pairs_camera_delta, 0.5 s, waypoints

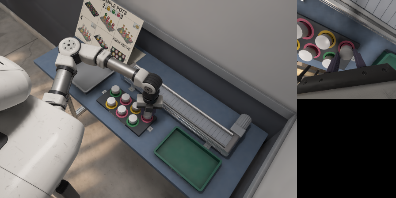R -3 65 1104, -8 56 82, 100 7 5, 39. Base. Camera 1004, 8 -57 -82

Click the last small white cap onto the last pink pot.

position x=+0 y=+3 z=+5 grip=+13
